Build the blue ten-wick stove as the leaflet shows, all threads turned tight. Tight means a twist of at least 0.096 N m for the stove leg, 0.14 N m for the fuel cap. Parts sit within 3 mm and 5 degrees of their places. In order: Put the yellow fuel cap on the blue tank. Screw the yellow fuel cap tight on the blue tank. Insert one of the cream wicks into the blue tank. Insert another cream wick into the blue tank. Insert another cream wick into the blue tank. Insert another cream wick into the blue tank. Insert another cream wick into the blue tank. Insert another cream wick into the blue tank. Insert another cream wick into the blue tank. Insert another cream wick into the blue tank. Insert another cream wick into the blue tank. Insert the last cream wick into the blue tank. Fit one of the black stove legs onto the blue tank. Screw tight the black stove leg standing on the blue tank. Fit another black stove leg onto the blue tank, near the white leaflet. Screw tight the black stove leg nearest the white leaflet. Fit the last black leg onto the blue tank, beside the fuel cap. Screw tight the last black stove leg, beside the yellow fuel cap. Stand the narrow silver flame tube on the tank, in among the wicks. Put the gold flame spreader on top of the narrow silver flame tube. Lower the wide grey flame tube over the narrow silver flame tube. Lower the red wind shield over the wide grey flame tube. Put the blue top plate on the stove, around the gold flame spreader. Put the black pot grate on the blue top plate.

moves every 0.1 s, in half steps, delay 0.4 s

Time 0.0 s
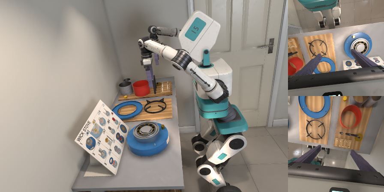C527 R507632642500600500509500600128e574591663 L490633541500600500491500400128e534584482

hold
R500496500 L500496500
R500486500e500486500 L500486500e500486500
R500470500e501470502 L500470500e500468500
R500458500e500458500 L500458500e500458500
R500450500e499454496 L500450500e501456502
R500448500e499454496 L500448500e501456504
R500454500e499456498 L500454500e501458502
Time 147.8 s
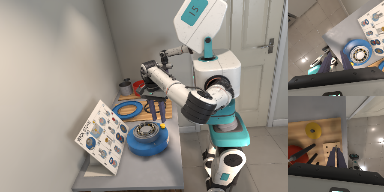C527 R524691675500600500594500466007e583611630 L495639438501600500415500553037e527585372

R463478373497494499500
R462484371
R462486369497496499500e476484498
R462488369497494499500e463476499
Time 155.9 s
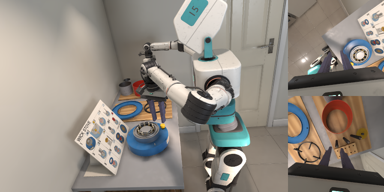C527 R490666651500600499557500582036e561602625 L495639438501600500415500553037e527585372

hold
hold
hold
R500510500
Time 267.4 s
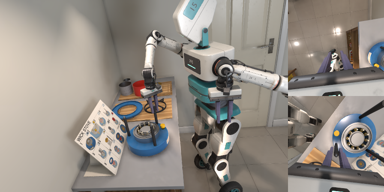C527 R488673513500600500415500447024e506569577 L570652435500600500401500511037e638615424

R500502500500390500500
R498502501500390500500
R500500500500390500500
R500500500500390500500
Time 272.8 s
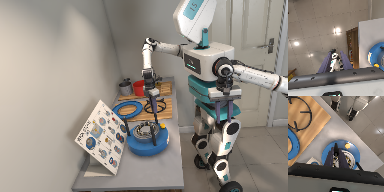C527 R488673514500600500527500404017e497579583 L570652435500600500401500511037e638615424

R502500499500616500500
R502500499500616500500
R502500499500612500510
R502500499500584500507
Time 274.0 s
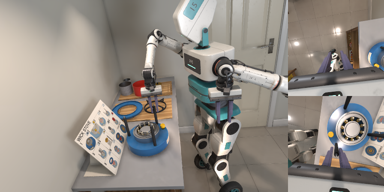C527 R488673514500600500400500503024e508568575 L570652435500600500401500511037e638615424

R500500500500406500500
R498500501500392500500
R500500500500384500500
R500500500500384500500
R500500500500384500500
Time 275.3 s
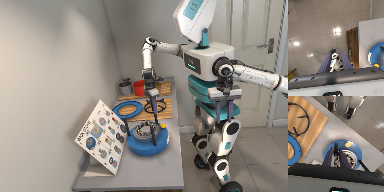C527 R488673514500600500547500411024e496581584 L570652435500600500401500511037e638615424

R500500500500384500500e494514507
R500500500500384500500
R500500500500384500500
R500500500500384500500
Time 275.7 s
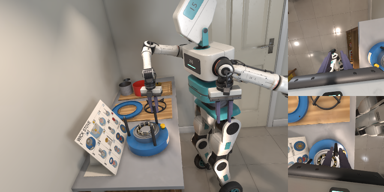C527 R488673514500600500598500479024e494586586 L570652435500600500401500511037e638615424

R500500500500384500500
R500500500502384499500
R500500500502384499500
R502500499500384500500e497510503
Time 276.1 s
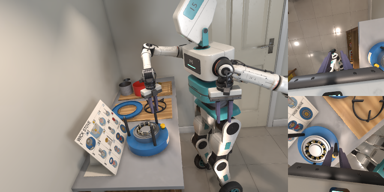C527 R488673514500600500579500562024e492590587 L570652435500600500401500511037e638615424

R500500500500384500500
R500500500500384500500
R500502500500384500500
R500502500500384500500
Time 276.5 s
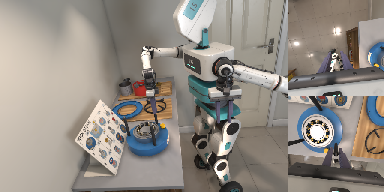C527 R488673514500600500492500600024e490595588 L570652435500600500401500511037e638615424

R500500500500388500484
R500500500501416502500e500502500
R500500500501446502500
R500500500500474500500
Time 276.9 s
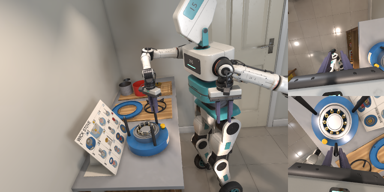C527 R488673514500600500425500567024e490598588 L570652435500600500401500511037e638615424

hold
hold
R502500499500500500500
hold
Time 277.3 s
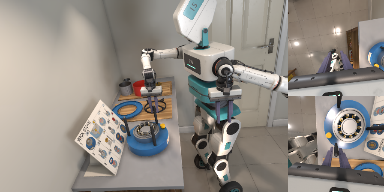C527 R488674514500600500401500517021e489599588 L570652435500600500401500511037e638615424

hold
R502500499500534500500
R502500499500570500500
R502500499500594500500
R500500500500608500500e504484499
R500500500500616500500
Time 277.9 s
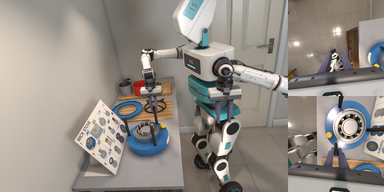C527 R488674514500600500403500526017e489599588 L570652435500600500401500511037e638615424

R500500500500616500500
R500500500500616500500
R500500500500616500500
R500500500500618500500e506480498
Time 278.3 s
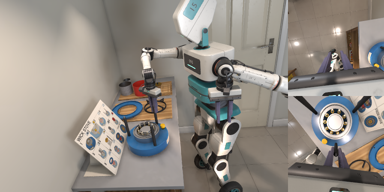C527 R488674514500600500440500580017e490597588 L570652435500600500401500511037e638615424

R500500500500618500500
R500500500500616500500
R501500502500616500500
R501500502500616500500
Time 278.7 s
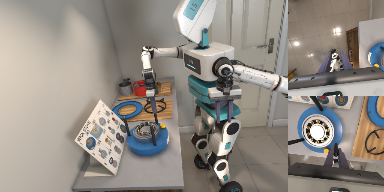C527 R488674513500600500523500597017e491595588 L570652435500600500401500511037e638615423

R501500502500616500500e509476495
R501500502500616500500
R501500502500616500500
R503500501500616500500
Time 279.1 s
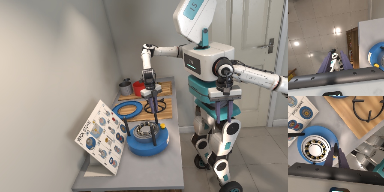C527 R488674513500600500590500544017e492591587 L570652435500600500401500511037e638615423

R503500501500616500500
R503500501500616500500e514472491
R503500501500616500500
R503500501500616500500
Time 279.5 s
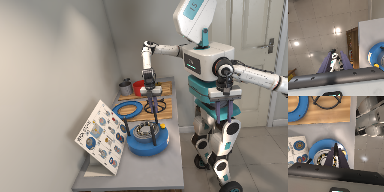C527 R488674513500600500591500460017e493586586 L570652435500600500401500511037e638615424

R503500501500616500500
R503500501500616500500
R502500499500616500500e523468483
R502500499500616500500
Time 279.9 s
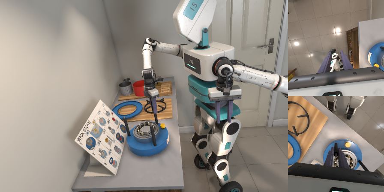C527 R488674514500600500517500401017e497580583 L570652435500600500401500511037e638615424

R502500499500616500500
R502500499500616500500
R502500499500612500510
R502500499500586500507
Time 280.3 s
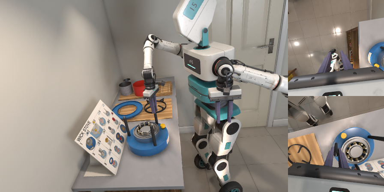C527 R488674514500600500444500417017e500575581 L570652435500600500401500511037e638615424

R502500499500554500500
R500498500500526500500
R498498501
hold
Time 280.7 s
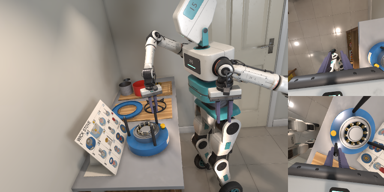C527 R488674514500600500401500486017e505570577 L570652435500600500401500511037e638614424

hold
hold
hold
R500500500500466500500
R500500500500428500500
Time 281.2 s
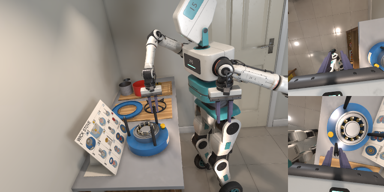C527 R488674514500600500400500503024e507568576 L570652435500600500401500511037e638614424

R500500500500404500500
R500502500500392500500
R500500500500386500500
R500500500500384500500
R498500501501384502500
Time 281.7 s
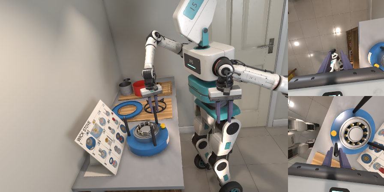C527 R488674513500600500409500459024e504571578 L570652435500600500401500511037e638615424

R500500500500384500500
R500500500500384500500
R500500500500384500500
R500500500500384500500
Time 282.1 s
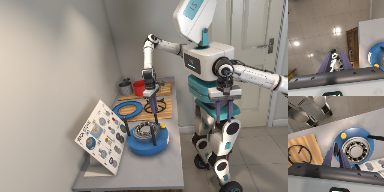C527 R488674514500600500472500404024e499577582 L570652435500600500401500511037e638615424

R500502500500384500500e490520508
R500502500500384500500
R500500500500384500500
R500500500500384500500
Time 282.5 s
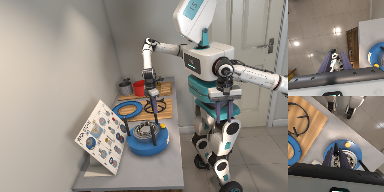C527 R488674514500600500547500412024e496582584 L570652435500600500401500511037e638615424

R500500500500384500500
R500500500500384500500e493516505
R500500500500384500500
R500500500500384500500
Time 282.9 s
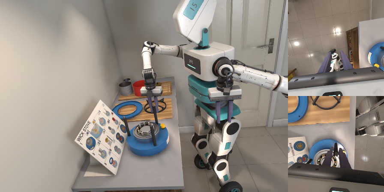C527 R488674514500600500598500479024e493587586 L570652435500600500401500511037e638615424

R500500500500384500500
R500502500500384500500
R501500502502384499500e497512499
R500500500500384500500
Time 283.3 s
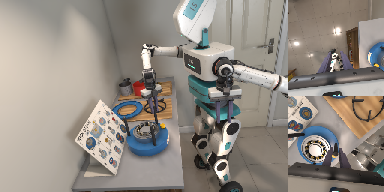C527 R488674513500600500572500570024e491592588 L570652435500600500401500511037e638615424

R500500500500384500500
R500500500501384502500
R500500500501384502500
R502500499500384500500e498508501
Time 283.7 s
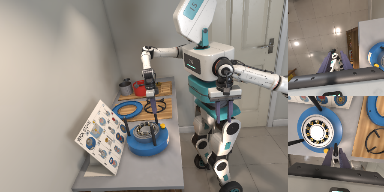C527 R488674514500600500503500600024e490595588 L570652435500600500401500511037e638615424

R500502500500388500483
R500500500500416500500
R500500500500446500500
R500500500500474500500
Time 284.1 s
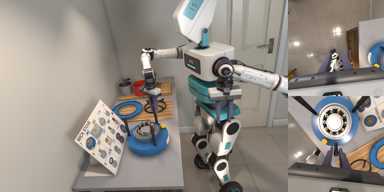C527 R488674514500600500425500567024e490598588 L570652435500600500401500511037e638615424

hold
hold
hold
hold
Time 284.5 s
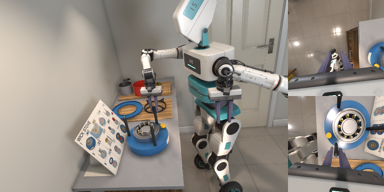C527 R488674514500600500401500517017e489600589 L570652435500600500401500511037e638615424

R502500499500534500500
R500500500500570500500
R500500500500594500500
R500500500500608500500e504482494
R500500500500614500500
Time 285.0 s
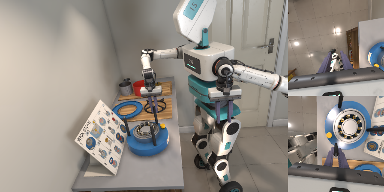C527 R488674514500600500404500526017e489599589 L570652435500600500401500511037e638615424

R500500500500616500500
R500500500500616500500
R500500500500616500500
R500500500499618498500e505482496
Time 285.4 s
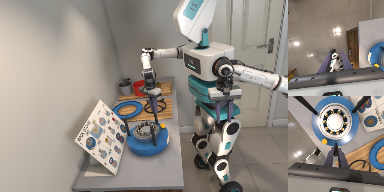C527 R488674514500600500440500580017e490597588 L570652435500600500401500511037e638615424

R500500500499618498500
R500500500500616500500
R501500502500616500500
R501500502500616500500
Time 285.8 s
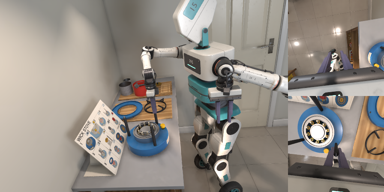C527 R488674513500600500523500597017e490595588 L570652435500600500401500511037e638615424

R501500502500616500500
R501500502500616500500e509476496
R503500501498616501500
R503500501498616501500
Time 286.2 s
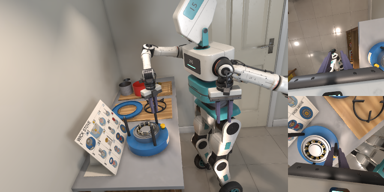C527 R488674513500600500590500544017e492591587 L570652435500600500401500511037e638615424

R503500501498616501500
R503500501498616501500
R503500501500616500500e515470490
R503500501500616500500
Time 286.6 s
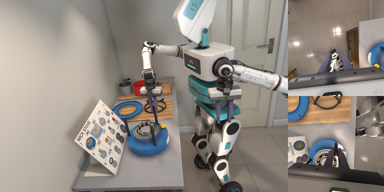C527 R488674513500600500592500460017e493587586 L570652435500600500401500511037e638615424

R503500501500616500500
R503500501500616500500
R502500499500616500500
R502500499500616500500
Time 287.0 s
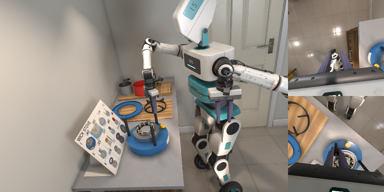C527 R488674514500600500517500401017e497580583 L570652435500600500401500511037e638615424

R502500499500616500500
R502500499500616500500
R502500499500612500510
R502500499500586500507
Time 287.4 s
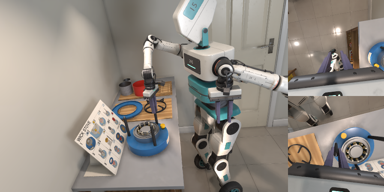C527 R488674514500600500444500417017e499576582 L570652435500600500401500511037e638615424

R502500499500554500500
R502500499500526500500
hold
hold
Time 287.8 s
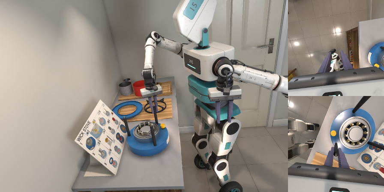C527 R488674514500600500401500486017e504571578 L570652435500600500401500511037e638615424

hold
hold
hold
R500500500500466500500
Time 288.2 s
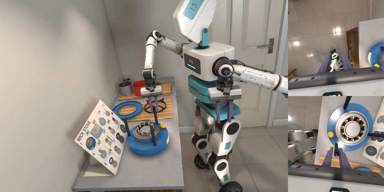C527 R488674514500600500400500503024e506569577 L570652435500600500401500511037e638615424

R500500500500430500500
R500500500500404500500
R498500501500390500500
R500500500500386500500
R500500500500384500500e483520513
R500500500501384502500
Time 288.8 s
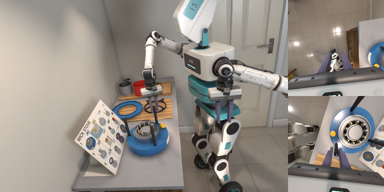C527 R488674514500600500405500469024e503572579 L570652435500600500401500511037e638615424

R499500498501384502500
R500502500500384500500
R498500501499384498500
R500500500500384500500
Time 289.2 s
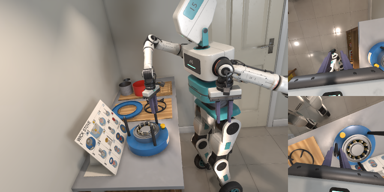C527 R488674514501600500452500412024e499576582 L570652435500600500401500511037e638615424

R500500500500390500484
R500500500500416500500
R500500500500446500500
R500500500500474500500
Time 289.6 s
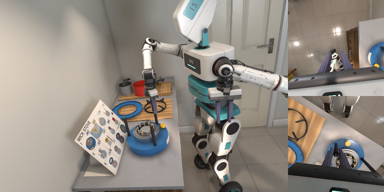C527 R488674514500600500537500407024e496582584 L570652435500600500401500511037e638615424

R502500499500492500500
hold
hold
hold
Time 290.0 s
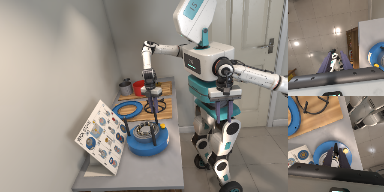C527 R488674514500600500586500449017e493586586 L570652435500600500401500511037e638615424

hold
R500500500500534500500
R502500499500570500500e509482495
R502500499500596500500
R502500499500608500500
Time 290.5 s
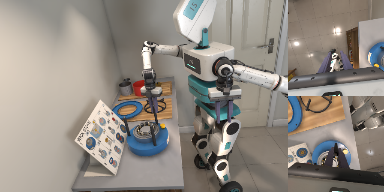C527 R488674514500600500587500450017e493586586 L570652435500600500401500511037e638615424

R500500500500614500500
R500500500500618500500e517472487
R502500499500618500500
R500500500500618500500
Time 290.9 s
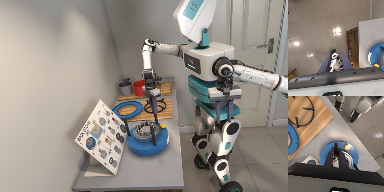C527 R488674514500600500548500412017e495583585 L570652435500600500401500511037e638615424

R500500500500618500500
R500500500500620500500
R501500502500620500500
R501500502500614500500e528472479
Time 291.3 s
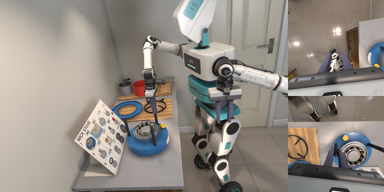C527 R488674513500600500464500407018e498578582 L570652435500600500401500511037e638614424

R501500502500586500500
R501500502500554500500
R501500502500530500500
hold
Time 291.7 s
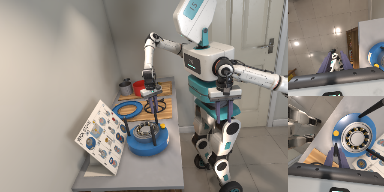C527 R488674513500600500403500478018e504571578 L570652435500600500401500511037e638615424

hold
R503500501500502500510
R503500501500502500507
hold
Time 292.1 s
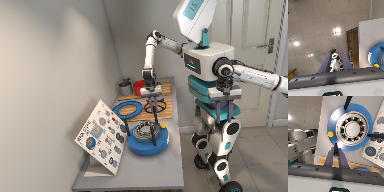C527 R488674513500600500400500502017e506569577 L570652435500600500401500511037e638615424

hold
R497496499
R497480499
R500458500
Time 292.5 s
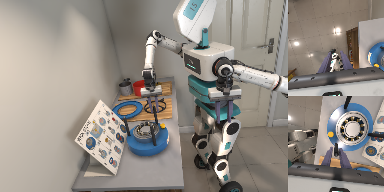C527 R488674514500600500400500503027e506569577 L570652435500600500401500511037e638615424

R500426500503498501500
R498404507505494502540
R491412527508492504540
R482438554508492504540
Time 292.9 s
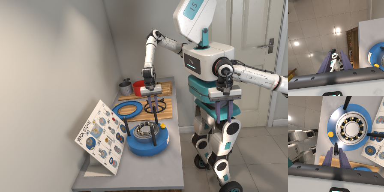C527 R488671514500600500400500503024e506568577 L570652435500600500401500511037e638615424

R471466588508492504540
R460484615510492503540
R456498628510490503540
R457506629510490503532
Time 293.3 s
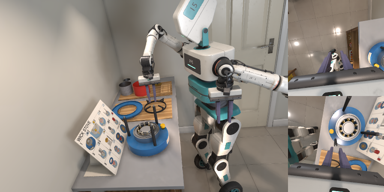C527 R487653518498600504400498499024e511561581 L570652435500600500401500511037e638615424

R459508629510492503500
R458510627511492502500e483524598
R458512627512490504500e470552614
R456516628512490504500e472570619
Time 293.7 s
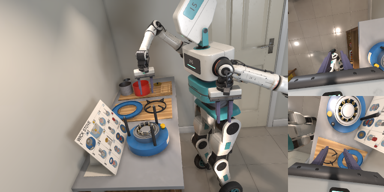C527 R478650542495599509400495492070e510556598 L570652435500600500401500511037e638615424

R456516628510492503500e483578615
R458514627510492503500e496576604
R458514627512492504500e508570591
R456516628512492504500e517564579
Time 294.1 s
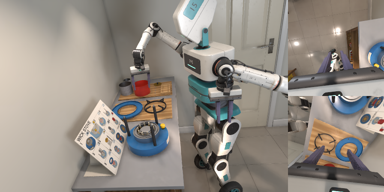C527 R469652570491598516401494484096e507561621 L570652435500600500401500511037e638615424

R456516628511492502500e524556570
R457516625511492502500e527548560
R457516625511492502500e529550555
R457516625511492502500e531544548
